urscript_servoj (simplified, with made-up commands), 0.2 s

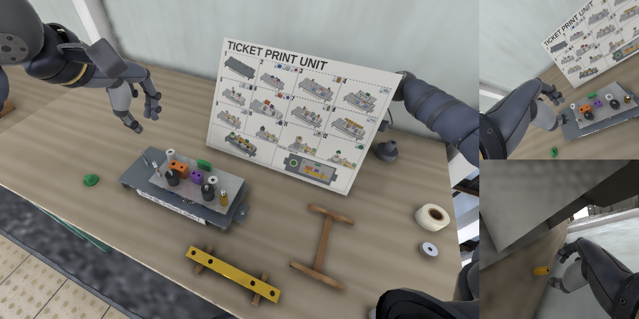R joints 58 62 -60 63 136 -50 -113, 665 -411 910, 61 10 -79, 20 94 27, 37, tips 15 20 125, 23 73 126, 6 73 125, -10 40 66, -22 39 60. L joints 74 31 -45 118 67 -100 37, 491 71 1099, 0 -1 -100, -82 57 -1, 23, tips 15 -28 124, 24 -65 125, 6 -66 125, -10 -40 66, -22 -39 59. Torso joints 668. Base. Head -14 50. Camera 137 -19 1376, 62 -15 -77, -24 -97 0
right: servoj([1.0066, 1.0738, -1.0548, 1.1080, 2.3658, -0.8739, -1.9660])
right: rq_move(156)
right: set_thumb([0.015, 0.020, 0.125])
right: set_index([0.023, 0.073, 0.126])
right: set_middle([0.006, 0.073, 0.125])
right: set_ring([-0.010, 0.040, 0.066])
right: set_little([-0.022, 0.039, 0.060])
left: servoj([1.2891, 0.5369, -0.7880, 2.0617, 1.1610, -1.7477, 0.6410])
left: rq_move(194)
left: set_thumb([0.015, -0.028, 0.124])
left: set_index([0.024, -0.065, 0.125])
left: set_middle([0.006, -0.066, 0.125])
left: set_ring([-0.010, -0.040, 0.066])
left: set_little([-0.022, -0.039, 0.059])
set_torso([0.668])
set_base([0.000, 0.000, 0.0000])
set_head([-0.2428, 0.8728])

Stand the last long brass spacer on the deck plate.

right: servoj([1.0012, 1.0675, -1.0532, 1.1059, 2.3634, -0.8679, -1.9690])
right: set_middle([0.006, 0.073, 0.126])
right: set_ring([-0.010, 0.041, 0.066])
right: set_little([-0.021, 0.039, 0.060])
left: rq_move(193)
left: set_thumb([0.014, -0.028, 0.124])
left: set_index([0.024, -0.066, 0.125])
left: set_ring([-0.010, -0.040, 0.065])
left: set_little([-0.021, -0.039, 0.060])
set_base([0.000, 0.000, 0.0002])
set_head([-0.2399, 0.8728])
